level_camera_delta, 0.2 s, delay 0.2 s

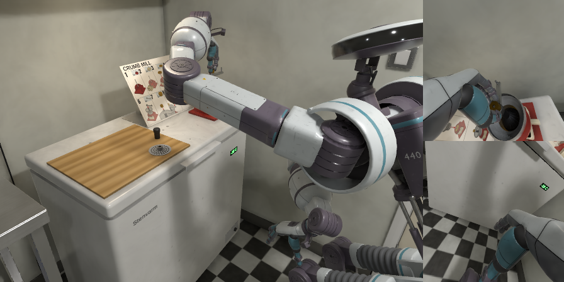R 291 907 795, 0 100 0, -64 0 77, 119, tips 21 -14 152, 30 130 154, 6 130 155. L 2 343 1407, 0 100 1, -23 1 -97, 24, tips 23 -34 153, 34 -79 154, 8 -77 155. Base. Camera 1428, 0 47 88, 100 -1 0

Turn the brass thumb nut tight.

R500500500t500500500i500500500m500500500 L502501501499459499512t499505499i500493500m501491499 B500500500
